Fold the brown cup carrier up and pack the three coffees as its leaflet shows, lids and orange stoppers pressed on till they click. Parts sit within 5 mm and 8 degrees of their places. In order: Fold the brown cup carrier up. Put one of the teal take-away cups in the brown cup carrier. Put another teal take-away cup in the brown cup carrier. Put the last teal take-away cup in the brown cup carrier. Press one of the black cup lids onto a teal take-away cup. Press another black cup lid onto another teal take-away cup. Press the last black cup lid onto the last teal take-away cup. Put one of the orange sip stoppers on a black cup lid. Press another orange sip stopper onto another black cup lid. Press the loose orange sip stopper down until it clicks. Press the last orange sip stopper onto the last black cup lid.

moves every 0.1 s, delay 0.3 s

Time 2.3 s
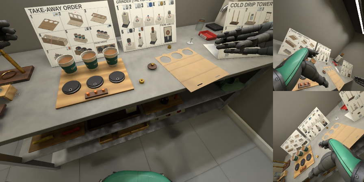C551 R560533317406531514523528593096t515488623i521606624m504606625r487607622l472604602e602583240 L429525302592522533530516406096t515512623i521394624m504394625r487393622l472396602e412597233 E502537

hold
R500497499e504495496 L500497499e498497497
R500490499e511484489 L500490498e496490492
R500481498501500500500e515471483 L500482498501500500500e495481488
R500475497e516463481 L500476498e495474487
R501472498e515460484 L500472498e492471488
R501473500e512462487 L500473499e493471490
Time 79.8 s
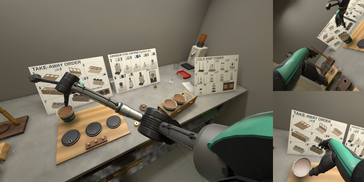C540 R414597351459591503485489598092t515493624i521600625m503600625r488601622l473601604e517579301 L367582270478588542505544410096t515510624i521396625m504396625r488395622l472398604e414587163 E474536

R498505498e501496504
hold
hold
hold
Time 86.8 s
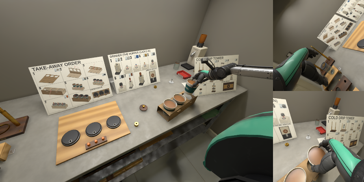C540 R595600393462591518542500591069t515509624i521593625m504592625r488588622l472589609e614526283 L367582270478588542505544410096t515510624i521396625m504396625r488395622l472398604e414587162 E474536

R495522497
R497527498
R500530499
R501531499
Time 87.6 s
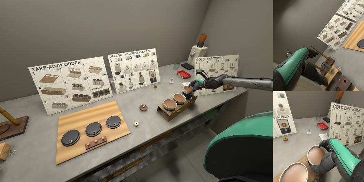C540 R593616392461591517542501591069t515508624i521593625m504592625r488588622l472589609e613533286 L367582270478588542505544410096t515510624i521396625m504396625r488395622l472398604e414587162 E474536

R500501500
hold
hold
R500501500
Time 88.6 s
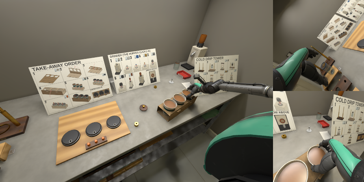C540 R594622392462591518542500591069t516508624i521593625m504591625r488588622l472589609e612538288 L367582270478588542505544410096t515510624i521396625m504396625r488395622l472398604e414587163 E474536

Rt500499500i500501500m500501500r500501500
R500502499t500499500r500502500l500501499
Rt500499500i500501500m500502500r500503500l500502499
Rt500498500i500502500m500502500r500503500l500504499
Rt500494500i500505500m500505500r500506500l499507498
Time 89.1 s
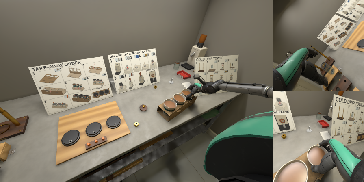C540 R594623392462591518542500591072t516507624i521594625m504592625r488588622l472589609e612538288 L367582270478588542505544410096t515510624i521396625m504396625r488395622l472398604e414587163 E474536

Rt499487500i500507500m500510500r500510500l499512495
Rm500508500l500508496
Ri500503500m500503500l500505497
R500497500i500499500m500498500l500502499
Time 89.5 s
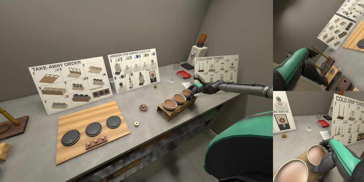C540 R593623392462591518542500591078t516504624i521598625m504595625r488593622l473591609e612538288 L367582270478588542505544410096t515510624i521396625m504396625r488395622l472398604e414587163 E474536

R500484500i499497500
R498469501501499499500
R491456503502496497500i500499500
R481452504504493494500
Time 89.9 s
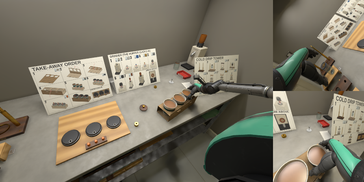C540 R593623392462591518542500591095t515493624i521604625m504602625r488601622l472600604e612538288 L367582270478588542505544410096t515510624i521396625m504396625r488395622l472398604e414587163 E474536

R472454505506490491500
R466459506508488489500
R461464505509487489500
R459468504510487489500
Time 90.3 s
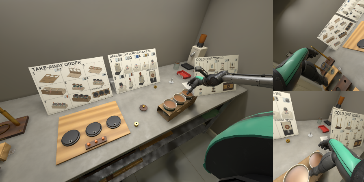C540 R590607393465592519538496592093t515493624i521601625m504601625r488601622l472600604e613530285 L367582270478588542505544410096t515510624i521396625m504396625r488395622l472398604e414587163 E474536

R457471502510487490500
R454473500510487490500
R451476498510487491500
R448480496510487492500
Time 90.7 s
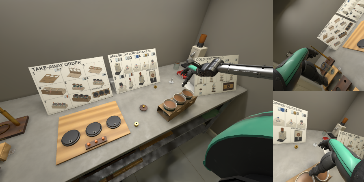C540 R575592395476594525519479596093t515493624i521601625m504601625r488601622l472600604e614527284 L367582270478588542505544410096t515510624i521396625m504396625r488395622l472398604e414587163 E474536

R447483494509488492500
R446486491509488493500
R445490489508489494500
R445493487507490494500
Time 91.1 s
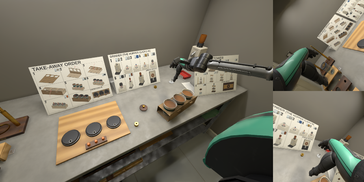C540 R556582395483592535498464593093t515493624i521601625m504601625r488601622l472600604e613531286 L367582270478588542505544410096t515510624i521396625m504396625r488395622l472398604e414587163 E474536

R446497485505492494500
R446501483504493495500
R447505481503494496500
R448509478501495496500
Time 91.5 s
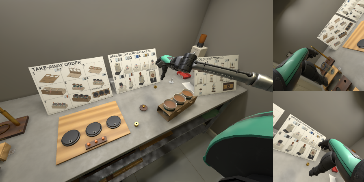C540 R533577391486589544479454587093t515493624i521601625m504601625r488601622l472600604e609542292 L367582270478588542505544410096t515510624i521396625m504396625r488395622l472398604e414587163 E474536

R452515476498497496500e471530517
R456522473495500496500e468528516
R460527472493503496500e467528514
R463530470491504497500e465528511
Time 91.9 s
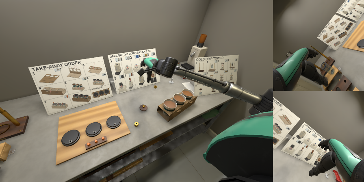C540 R512578383489588546469453582093t515493624i521601625m504601625r488601622l472600604e600557299 L367582270478588541505544410096t515510624i521396625m504396625r488395622l472398604e414587163 E474536

R466532470490505498500e464526509
R468534470489506498500e464524506
R469536470488507498500
R471536470488507499500
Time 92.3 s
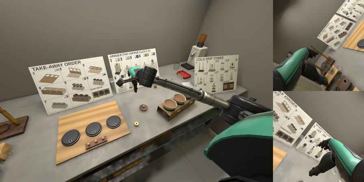C540 R495589371494592538469462587093t515493624i521601625m504601625r488601622l472600604e587568305 L367582270478588541505544410096t515510624i521396625m504396625r488395622l472398604e414587162 E474536

R472538470488507499500
R474538471487508499500
R476538472487508500500
R479536474489507501500
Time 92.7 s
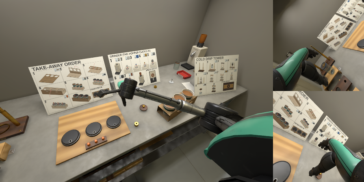C540 R483603358499597523477478595093t515493624i521601625m504601625r488601622l472600604e572578306 L367582270478588542505544410096t515510624i521396625m504396625r488395622l472398604e414587163 E474536

R484530480492506501500e482511493
R490522487494504501500
R496512494
hold
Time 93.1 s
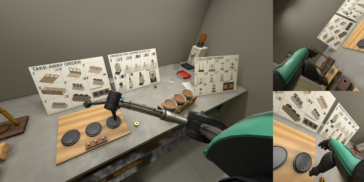C540 R473619346500600505488495599093t515493624i521601625m504601625r488601622l472600604e559586303 L367582270478588541505544410096t515510624i521396625m504396625r488395622l472398604e414587162 E474536

R500500500
hold
hold
hold
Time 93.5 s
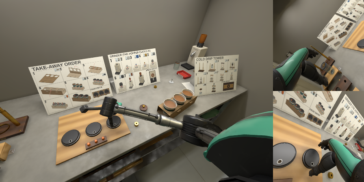C540 R470625343500600500491500600093t515493624i521601625m504601625r488601622l472600604e556588302 L367582270478588542505544410096t515510624i521396625m504396625r488395622l472398604e414587163 E474536

Rt500499500i501501500m501501500r500493500l500498501
Rt500497499i502503499m501503500r500467494l502482505
Rt500496499i502504499m502505500r501446472l505451496
Rt500496499i502504499r502452449l507442469
Rm501503500r501476457l505463452
Ri500501500l502489465
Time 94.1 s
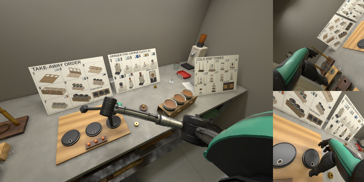C540 R470625343500600500491500600096t515491624i523603625m505603625r488577619l473587609e556588302 L367582270478588542505544410096t515510624i521396625m504396625r488395622l472398604e414587163 E474536

Rl499502484
Rr500500498l500501496
R500504501r500500498l500501497
R501512502r500500498
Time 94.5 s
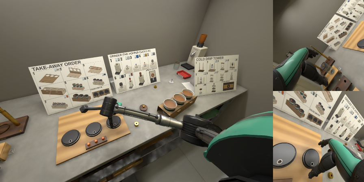C540 R470625343500600500491500600096t515488623i524606624m506606625r490540571l479538564e556588302 L367582270478588542505544410096t515510624i521396625m504396625r488395622l472398604e414587163 E474536

R501519502r500500498
R501522502r500500498
R500521501
R500518500
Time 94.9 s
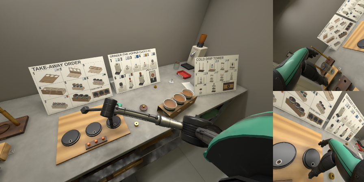C540 R470628343500600500491500600096t515488623i524606624m506606625r490540568l478539560e556589301 L367582270478588542505544410096t515510624i521396625m504396625r488395622l472398604e414587163 E474536

R500513499
hold
R501503500
hold
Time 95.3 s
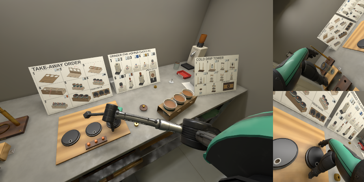C540 R470636344500600500491500600096t515488623i524606624m506606625r490540567l478539560e556590299 L367582270478588542505544410096t515510624i521396625m504396625r488395622l472398604e414587163 E474536

Rm501499501
Rt500505501i500490501m500493500
Rt500511501i500485501m500488500
Rt500511501i500486501m500487501
Rt500512500i500494500m500486501
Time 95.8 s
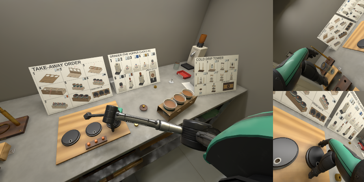C540 R470637344499600501491499600096t515488623i524605624m506606625r490540567l478539560e556591299 L367582270478588542505544410096t515510624i521396625m504396625r488395622l472398604e414587163 E474536

Rt500507502m500497501r500500499
Rt501516502i499489501m500493501r500500497l501500498
Rt502528501i499482501m500489500
Rt502531500i499481501m500487500r500500497l501500497
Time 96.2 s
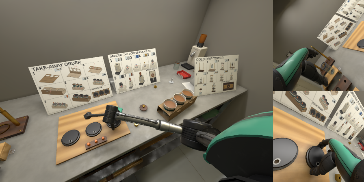C540 R470637344499600501491499600084t515498624i524595625m506597625r490540567l478539560e556591299 L367582270478588542505544410096t515510624i521396625m504396625r488395622l472398604e414587163 E474536

R500495501499500499500t502531499i499479500m500487499r500500497
R500481503501498499500i498479500m500487500r500500497l501500498
R501465511505495498500m500488500r500500497l500500498e504488512
R503455519508491497500r500500497l500500498e508482517
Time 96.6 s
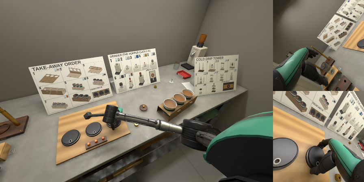C540 R470637344500600501491499600081t515499625i524595625m506595625r490540563l479539557e556591299 L367582270478588542505544410096t515510624i521396625m504396625r488395622l472398604e414587163 E474536

R506452525511488496500e512480517
R510453527512487497500t502531499r500501497l500501498e517480514
R514455528512488498500e522479512
R517457529512488499500
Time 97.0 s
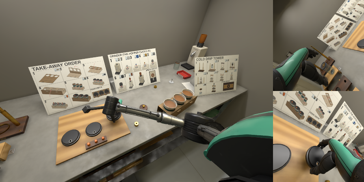C540 R471622350503600509482491598081t515498625i524594625m506594625r490540560l479540554e558586303 L367582270478588542505544410096t515510624i521396625m504396625r488395622l472398604e414587163 E474536

R521459529511488499500r500501499l500501498
R525460529511489499500
R529462529510490500500
R532464529509490500500t503531499r500501499
